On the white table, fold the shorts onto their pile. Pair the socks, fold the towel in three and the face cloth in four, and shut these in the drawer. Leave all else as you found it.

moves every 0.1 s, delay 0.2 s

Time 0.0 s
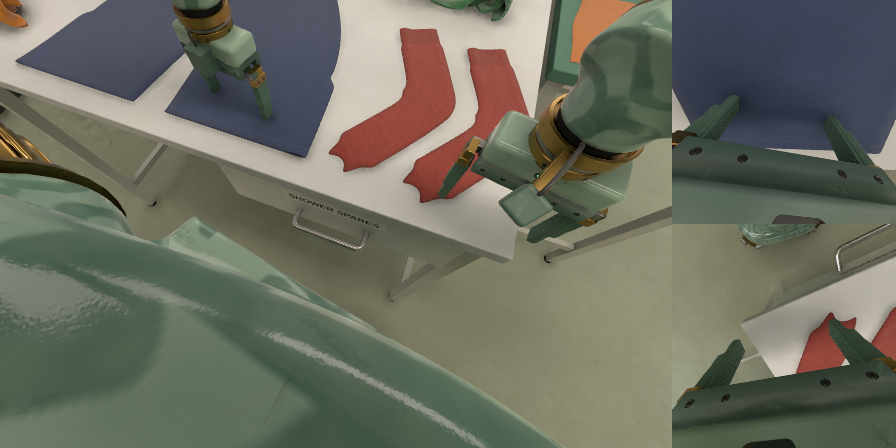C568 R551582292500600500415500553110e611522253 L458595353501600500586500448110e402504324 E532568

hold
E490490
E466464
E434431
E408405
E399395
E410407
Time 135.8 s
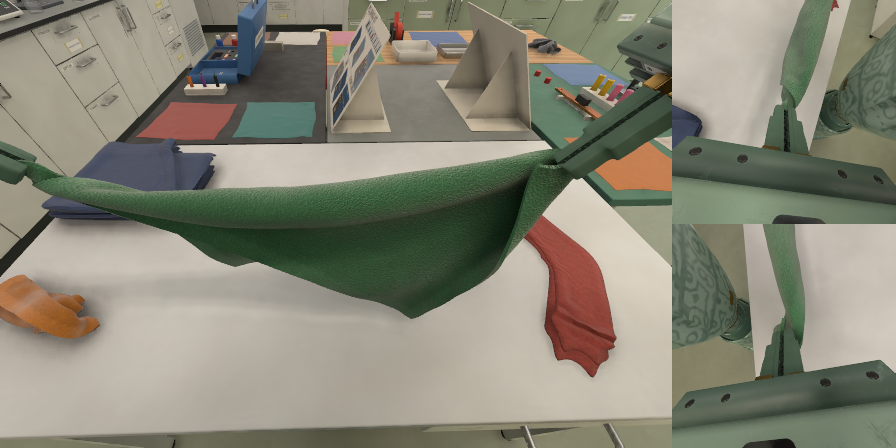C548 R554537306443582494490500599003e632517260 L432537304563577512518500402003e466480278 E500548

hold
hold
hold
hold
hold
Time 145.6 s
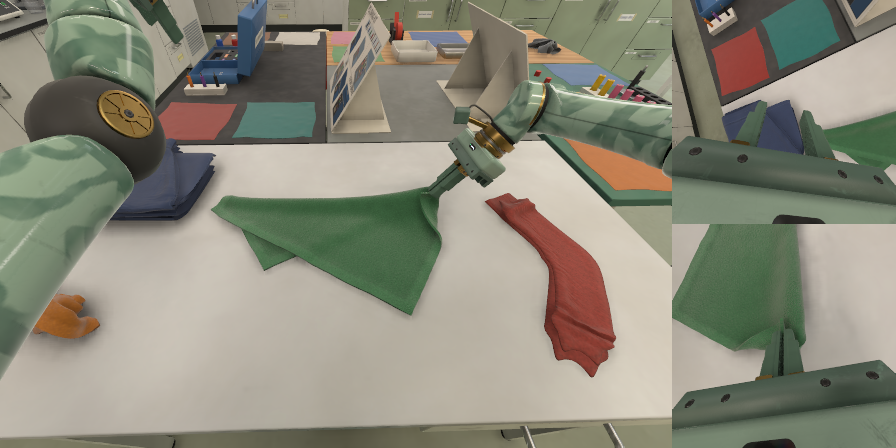C548 R552596365443582494490500599003e602537299 L431531393496583556580536452044e450531309 E500548

L524543497489499500500e488516501
L518545495489500499500e486516501
L512541494490502498500e482514500
L506533494492505496500e478511500
L501523494495508494500e475508500
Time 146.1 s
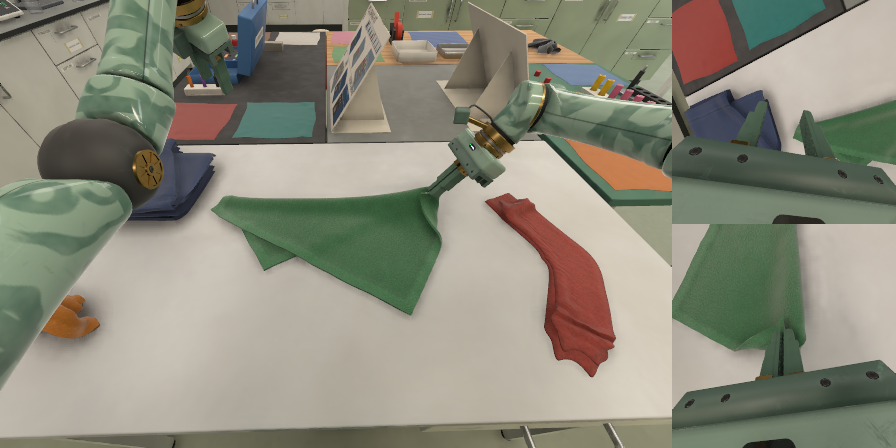C548 R552596365443582494490500599003e602537299 L444554393495592539581526447044e444540310 E500548

L499515494497510493500e473506498
L498509494498512492500e472503497
L498505493499513492500e473502496
L499502492500513492500e474501496
L499501491500512492500e475501495
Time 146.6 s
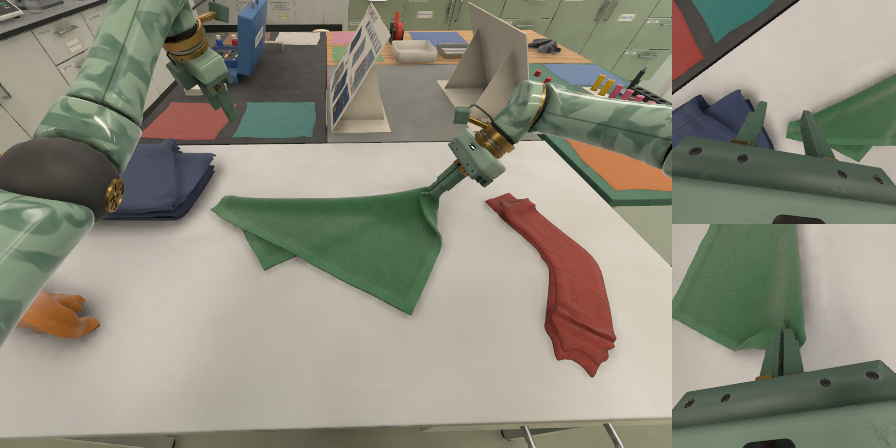C548 R552596365443582494490500599003e602537299 L444565390512595530571513431044e428545309 E500548

L499501490499511493500e478500495
L499501490499510493500e481499496
L499500491499509494500e484499494
L499501491499508495500e486499495
L500501492499506496500e489500496
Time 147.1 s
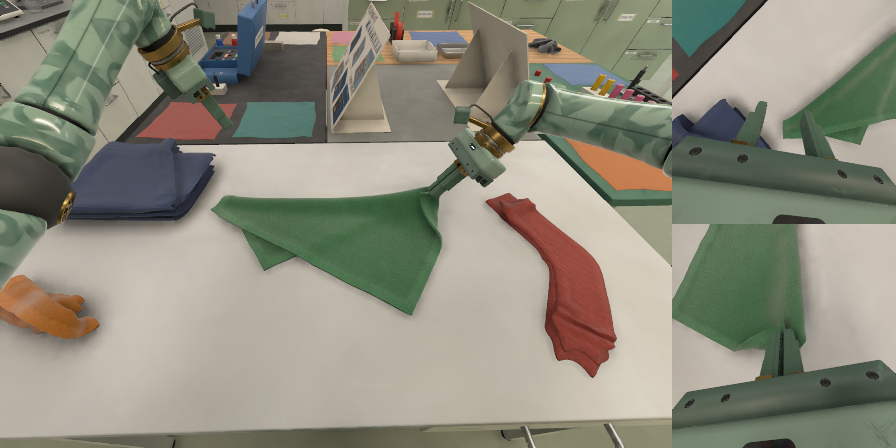C548 R552596365443582494490500599003e602537299 L444566385528593525559504419044e418545306 E500548

L500500494500504496500e491500497
L500500495500503497500e494501498
Le497500499
hold
hold
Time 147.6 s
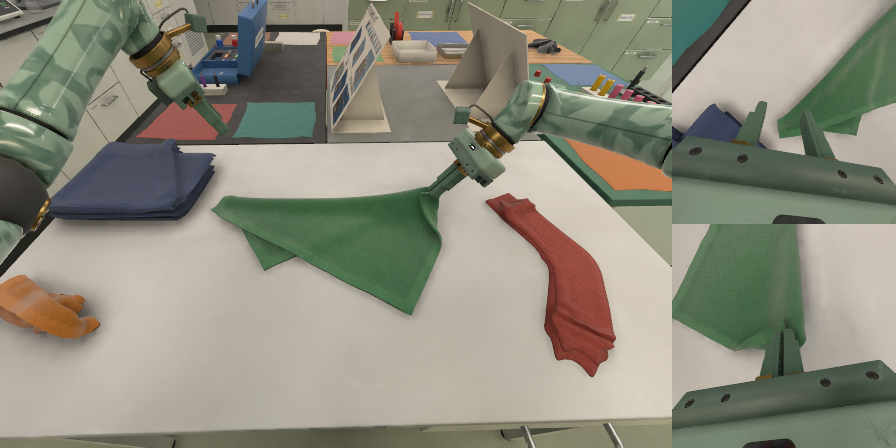C548 R552596365443582494490500599003e602537299 L444567382536591522551500414044e413546305 E500548

L500499499
hold
L504500496
L519503483500497500500
L533506469500495500500
L538507463500495500500
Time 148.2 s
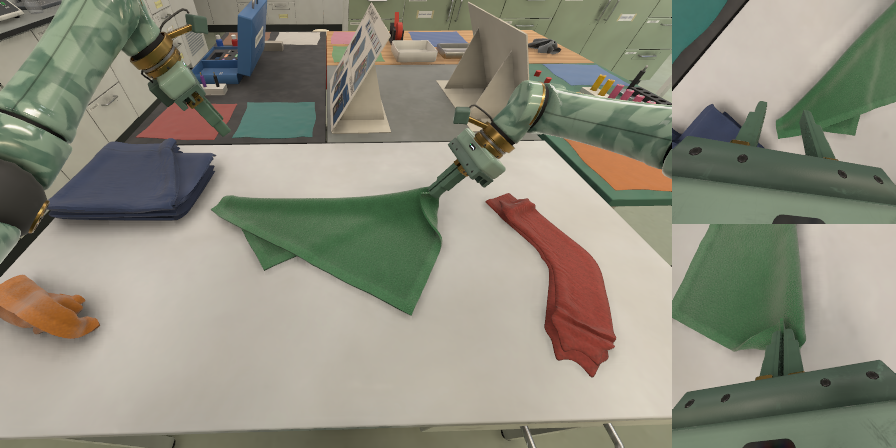C548 R552596365443582494490500599003e602537299 L445567381536591522552500414044e412546304 E500548

L539507463500495500500
L539508465499494499500
L537508466499494499500
L536509467499495500500
L535508468500495500500
